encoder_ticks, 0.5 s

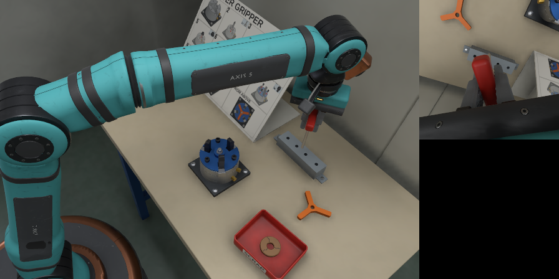R joints 10 12 79 0 89 -53, 772 -123 204, 1 0 -100, -68 73 -1, 17. Camera 324 -507 840, 27 55 -79, 90 -44 0
2159,2184,2943,2047,3058,1447,17

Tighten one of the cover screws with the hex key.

2135,2073,3078,2049,3039,725,0
